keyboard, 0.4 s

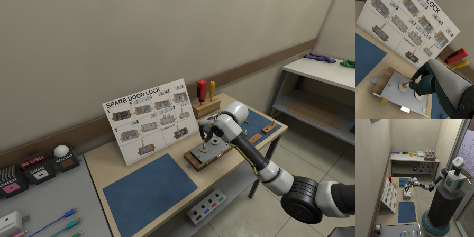R 107 540 551, -2 100 2, -56 -3 83, 0, tips 17 38 124, 17 56 126, 7 45 63, -10 43 56, -22 42 51. Base. Camera 1452, -2 61 79, 100 3 0

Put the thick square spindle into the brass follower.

> f8 s1 q1 thumb -1 0 0
